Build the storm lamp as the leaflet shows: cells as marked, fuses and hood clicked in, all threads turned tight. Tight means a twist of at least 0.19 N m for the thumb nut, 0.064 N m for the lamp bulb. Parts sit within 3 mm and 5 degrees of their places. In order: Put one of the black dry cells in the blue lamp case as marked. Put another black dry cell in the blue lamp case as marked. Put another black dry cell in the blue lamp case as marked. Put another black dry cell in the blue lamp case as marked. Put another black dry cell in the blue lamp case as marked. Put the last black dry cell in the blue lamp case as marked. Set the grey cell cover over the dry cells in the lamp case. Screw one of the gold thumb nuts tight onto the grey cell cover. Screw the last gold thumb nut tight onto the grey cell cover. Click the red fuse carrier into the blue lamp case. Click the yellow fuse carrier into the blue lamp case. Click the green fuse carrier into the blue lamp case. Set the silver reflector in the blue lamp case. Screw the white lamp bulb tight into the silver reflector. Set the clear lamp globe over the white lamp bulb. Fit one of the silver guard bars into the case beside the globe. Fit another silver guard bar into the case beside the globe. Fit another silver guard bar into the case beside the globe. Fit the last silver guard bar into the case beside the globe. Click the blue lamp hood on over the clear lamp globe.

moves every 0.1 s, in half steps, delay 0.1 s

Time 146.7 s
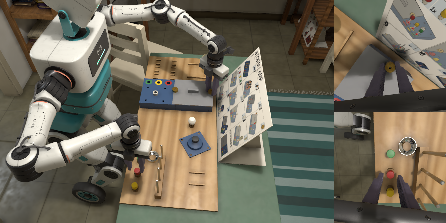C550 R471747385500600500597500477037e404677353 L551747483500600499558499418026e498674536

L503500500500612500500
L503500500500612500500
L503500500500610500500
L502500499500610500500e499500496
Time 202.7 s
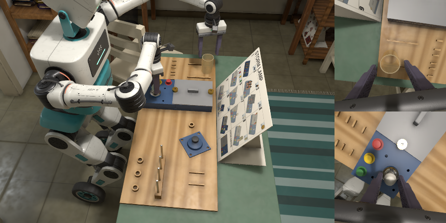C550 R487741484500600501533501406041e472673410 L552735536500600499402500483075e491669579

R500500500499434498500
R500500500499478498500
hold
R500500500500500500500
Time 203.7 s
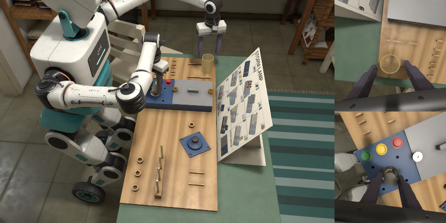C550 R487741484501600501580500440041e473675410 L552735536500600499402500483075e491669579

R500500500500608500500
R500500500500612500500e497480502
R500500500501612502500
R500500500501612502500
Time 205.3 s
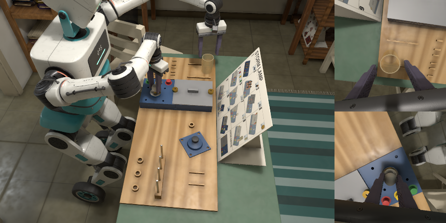C550 R487741484500600500424500565031e469659413 L552735536500600499402500483075e491669579

R499500498498612501500
R499500498500612500500
R500500500500612500500e485466513
R500500500500612500500
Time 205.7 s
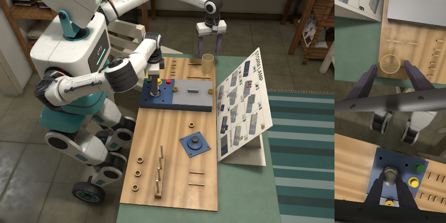C550 R487741484499600500498500600031e467654415 L552735536500600499402500483075e491669579

R500500500500612500500
R500500500498612501500
R500500500498612501500
R500500500498606501500
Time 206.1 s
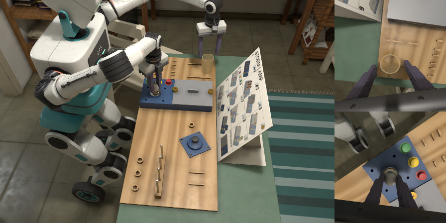C550 R487741484499600501580500560031e463647418 L552735536500600499402500483075e491669579

R500500500498566501500
hold
R500500500500502500500
hold
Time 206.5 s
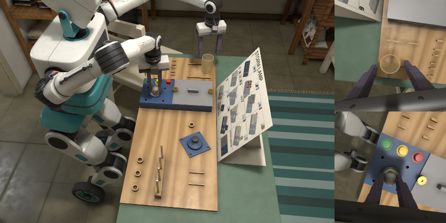C550 R487741484500600501599500513031e461642421 L552735536500600499402500483075e491669579

hold
R500500500500498500510
R500500500500486500500
R500500500500448500500
R500500500500410500500
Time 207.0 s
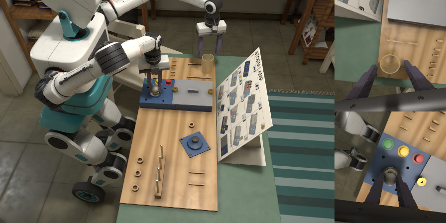C550 R487741484500600501597500523031e461643421 L552735536500600499402500483075e491669579

R500500500500392500500
R500502500500388500500
R500502500500386500500
R500500500500386500500
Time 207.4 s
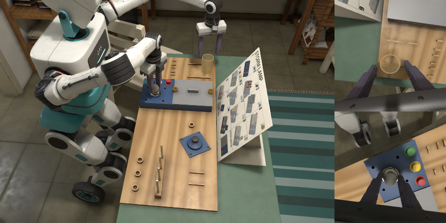C550 R487741484499600500551500586041e465650417 L552735536500600499402500483075e491669579

R500500500500388500500e510524490
R500500500500388500500
R500500500500388500500
R502500499502388499500
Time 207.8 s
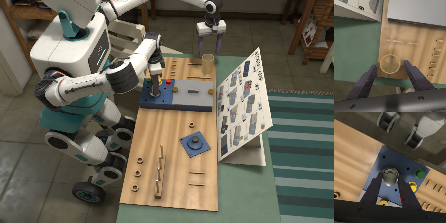C550 R487741484499600500469500595041e468656415 L552735536500600499402500483075e491669579

R500500500502388499500
R500500500500388500500
R500500500498388501500e506518498
R500500500500388500500
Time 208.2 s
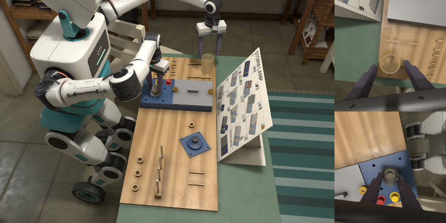C550 R487741484500600500413500549041e470662412 L552735536500600499402500483075e491669579

R500500500500386500500
R500500500500386500500
R500502500500388500500
R500500500500388500500
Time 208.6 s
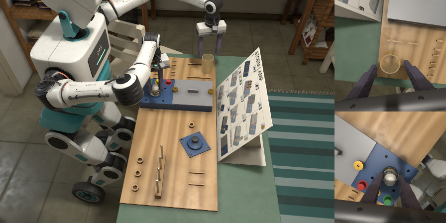C550 R487741484500600500410500457041e471666411 L552735536500600499402500483075e491670579

R500500500500388500500e503512498
R500500500500388500500
R500500500500388500500
R500500500500388500500
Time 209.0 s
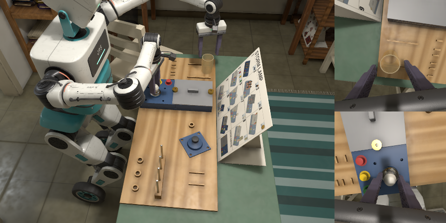C550 R487741484500600500472500404041e472670411 L552735536500600499402500483075e491669579

R500500500500388500500
R500500500499386498500
R500502500499386498500
R498500501500396500500
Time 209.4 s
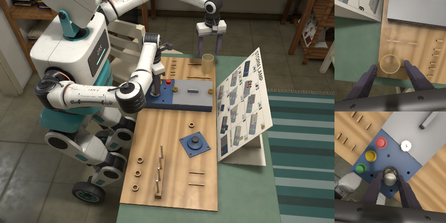C550 R487741484501600500554500416041e472674410 L552735536500600499402500483075e491669579

R498500501500436500500
R500500500500476500500
hold
hold
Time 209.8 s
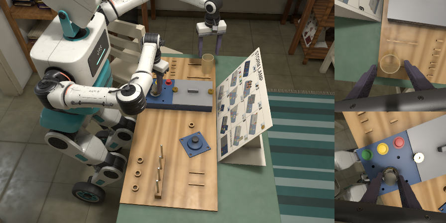C550 R487741484500600501583500444041e473676410 L552735536500600499402500483075e491669579

R500500500500504500487
R500500500500514500500e498490501
R500500500500552500500
R500500500500592500500
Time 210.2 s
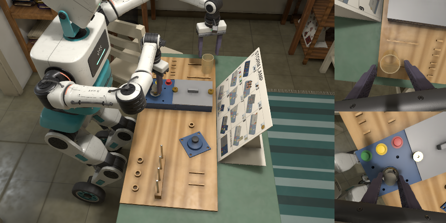C550 R487741484500600501580500440040e473675410 L552735536500600499402500482075e491669579

R500500500500610500500
R500500500500612500500
R502500499500612500496
R502500499500614500500e497480502
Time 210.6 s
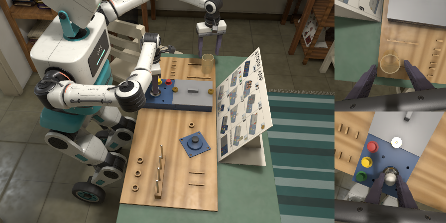C550 R487741484501600500517500401031e472673410 L552735536500600499402500483075e491669579

R502500499500614500500
R502500499500612500500
R502500499500612500500
R502500499500614500500e495480504
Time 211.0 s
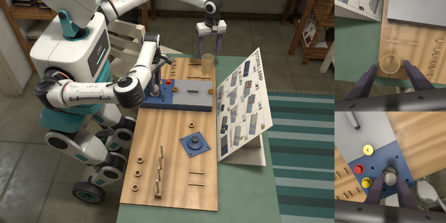C550 R487741484500600500429500429031e472669411 L552735536500600499402500483075e491669579

R502500499500614500500
R500500497500612500500
R500500497500612500500e494476505
R499500498500612500500
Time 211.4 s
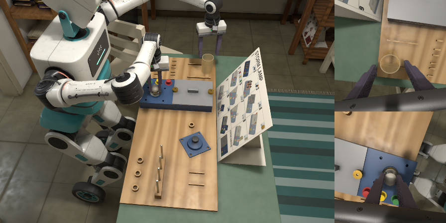C550 R487742484500600500400500506031e471665412 L552735536500600499402500483075e491669579

R499500498500614500500
R499500498500614500500
R499500498500612500500
R499500498498612501500e490470510
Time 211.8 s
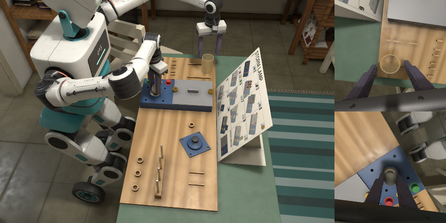C550 R487742484500600500439500579031e469660413 L552735536500600499402500483075e491669579

R499500498498612501500
R499500498500612500500
R499500498500612500500
R499500498500612500500
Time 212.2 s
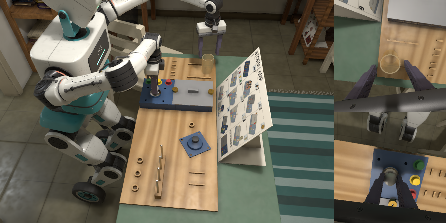C550 R487742484500600500519500598031e467654415 L552735536500600499402500483075e491669579

R499500498500614500500e485466516
R500500500500614500500
R500500500500612500500
R500500500500604500500
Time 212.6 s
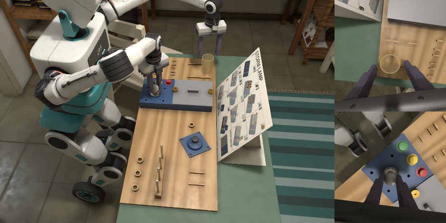C550 R487742484500600501581500559031e464648418 L552735536500600499402500483075e491669579

R500500500500566500500
hold
hold
hold
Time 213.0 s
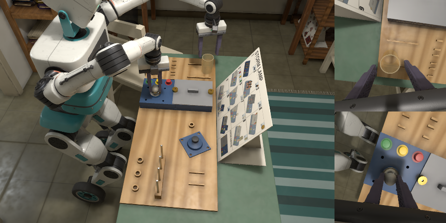C550 R487742484500600501599500513031e462643420 L552735536500600499402500483075e491669579

R500500500500496500510
R500500500500486500500
R500500500500450500500
R500500500500412500500
R500500500500394500500
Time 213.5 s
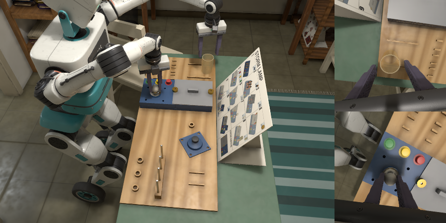C550 R487742484500600501595500530037e463645419 L552735536500600499402500483075e491669579

R500500500500392500500
R500500500500392500500
R500502500500390500500
R500502500500390500500
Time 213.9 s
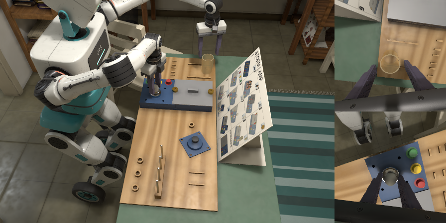C550 R487742484499600500545500589041e466652416 L552735536500600499402500483075e491669579

R500500500500392500500e507520492
R500500500500392500500
R500500500500390500500
R500500500500390500500
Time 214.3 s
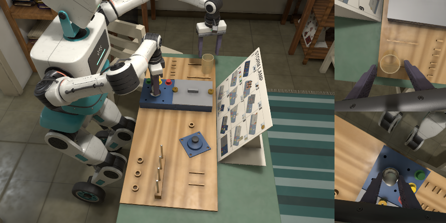C550 R487742484499600500465500594041e468658414 L552735536500600499402500482075e491670579

R500500500500392500500
R500500500500392500500
R500500500500390500500
R500500500500390500500e505516496
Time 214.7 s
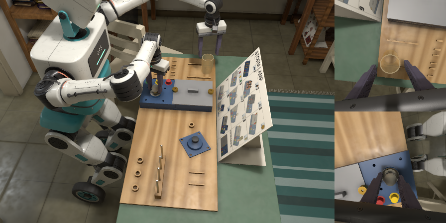C550 R487742484500600499407500538041e470663412 L552735536500600499402500483075e491669579

R500500500500392500500
R500500500500392500500
R500500500500390500500
R500500500500390500500
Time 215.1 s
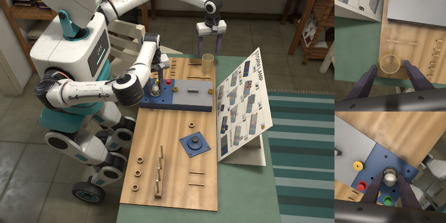C550 R487742484501600500409500458041e471667411 L552735536500600499402500483075e491669579

R500500500500398500500
R500502500498438501500
R500500500498478501500
hold
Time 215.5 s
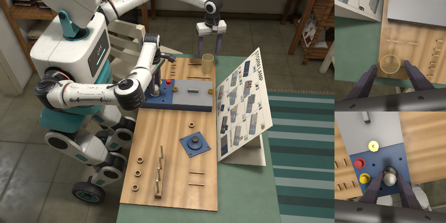C550 R487742484500600500456500410041e472671411 L552735536500600500402500483075e491669579

hold
R500500500500504500487
R500500500500514500500
R500500500500552500500e497484502
